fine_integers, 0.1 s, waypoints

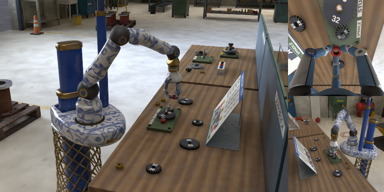R 228 443 973, 4 7 -100, -100 5 -3, 22, tips 0 -18 146, 16 10 146, -16 9 146. Base. Camera 1531 -663 1648, -77 53 -37, 56 83 1
22819,44347,97330,-21182,22148,397,2158,0,-1842,14619,1645,1026,14582,-1616,915,14568,0,0,0

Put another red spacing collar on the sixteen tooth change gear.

22285,41644,96301,-21241,23002,-54,685,0,-290,13909,-158,-175,13487,346,-106,13475,-16,-16,0
